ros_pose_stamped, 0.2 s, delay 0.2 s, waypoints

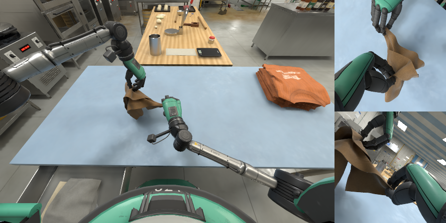R 470 11 917, 72 17 -68, 66 15 74, 0, tips 16 43 122, 21 57 125, 4 56 124, -12 52 122, -28 55 110. L 524 166 983, 1 46 -89, 4 88 46, 0, tips 16 -43 123, 21 -59 125, 4 -57 125, -13 -53 122, -28 -54 109. Base. Head 0 48. Camera 113 0 1334, 61 0 -80, 0 -100 0
right_pose: {position: {x: 0.4696, y: 0.0113, z: 0.9174}, orientation: {x: 0.572, y: 0.715, z: 0.316, w: 0.249}}
right_gripper: {position: 0.0000}
right_thumb: {thumb_x: 0.0162, thumb_y: 0.0434, thumb_z: 0.1218}
right_index: {index_x: 0.0207, index_y: 0.0568, index_z: 0.1251}
right_middle: {middle_x: 0.0041, middle_y: 0.0563, middle_z: 0.1239}
right_ring: {ring_x: -0.0122, ring_y: 0.0521, ring_z: 0.1219}
right_little: {little_x: -0.0278, little_y: 0.0550, little_z: 0.1096}
left_pose: {position: {x: 0.5237, y: 0.1664, z: 0.9831}, orientation: {x: 0.020, y: 0.971, z: 0.239, w: 0.002}}
left_gripper: {position: 0.0000}
left_thumb: {thumb_x: 0.0163, thumb_y: -0.0430, thumb_z: 0.1226}
left_index: {index_x: 0.0210, index_y: -0.0585, index_z: 0.1254}
left_middle: {middle_x: 0.0041, middle_y: -0.0571, middle_z: 0.1246}
left_ring: {ring_x: -0.0129, ring_y: -0.0526, ring_z: 0.1219}
left_little: {little_x: -0.0276, little_y: -0.0542, little_z: 0.1095}
base: {forward: 0.0000, left: 0.0000, turn_left: 0.000}
head: {pan: 0.000, tilt: 0.838}

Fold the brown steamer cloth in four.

right_pose: {position: {x: 0.4718, y: -0.0070, z: 0.9118}, orientation: {x: 0.572, y: 0.715, z: 0.316, w: 0.249}}
right_thumb: {thumb_x: 0.0172, thumb_y: 0.0530, thumb_z: 0.1179}
right_index: {index_x: 0.0207, index_y: 0.0490, index_z: 0.1225}
right_middle: {middle_x: 0.0042, middle_y: 0.0545, middle_z: 0.1232}
right_ring: {ring_x: -0.0122, ring_y: 0.0530, ring_z: 0.1219}
right_little: {little_x: -0.0277, little_y: 0.0550, little_z: 0.1096}
left_pose: {position: {x: 0.5267, y: 0.1495, z: 0.9755}, orientation: {x: 0.021, y: 0.971, z: 0.240, w: 0.002}}
left_thumb: {thumb_x: 0.0172, thumb_y: -0.0537, thumb_z: 0.1184}
left_index: {index_x: 0.0204, index_y: -0.0490, index_z: 0.1221}
left_middle: {middle_x: 0.0044, middle_y: -0.0542, middle_z: 0.1237}
left_ring: {ring_x: -0.0129, ring_y: -0.0533, ring_z: 0.1218}
head: {pan: -0.010, tilt: 0.832}
